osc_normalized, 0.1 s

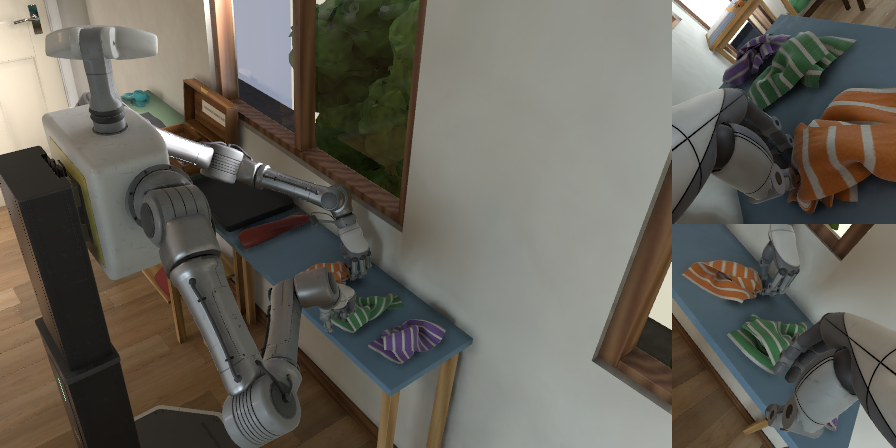R 414 -291 102, 3 2 -100, 93 37 3, 34, tips 15 26 134, 26 75 136, 7 76 135, -11 44 71. L 645 -92 18, 11 -1 -99, 17 99 1, 5, tips 17 -38 133, 26 -61 136, 7 -59 135, -11 -43 72. Base. Camera -283 -1148 1137, 52 65 -56, 79 -61 3

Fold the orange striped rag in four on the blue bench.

[0.000, 0.000, 0.000, 0.000, 0.000, 0.000, 0.35, 0.000, 0.000, 0.000, 0.000, 0.000, 0.000, 0.000, 0.000, 0.000, 0.000, 0.000, 0.000, 0.000, 0.000, 0.000, 0.000, 0.000, 0.000, 1.00, 0.000, 0.000, 0.000, 0.001, 0.011, 0.001, 0.000, 0.010, 0.000, 0.000, 0.000, 0.000, 0.000, 0.000, 0.000]
